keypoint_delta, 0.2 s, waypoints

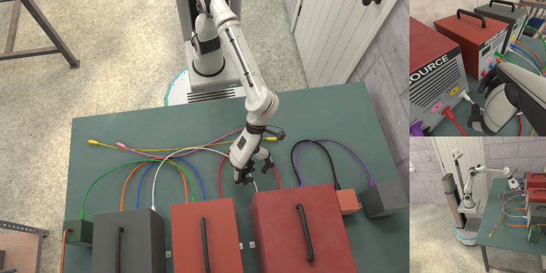R 116 1079 305, 41 85 -34, -85 22 -48, 19, tips 24 38 154, 25 95 156, 9 62 105, -14 57 94, -30 56 84. Base. Camera 2021, -7 92 40, 100 7 0

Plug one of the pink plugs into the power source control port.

R488490513514496526521499517t500500500i500500500m500500500r500500500l500500499 B500500500
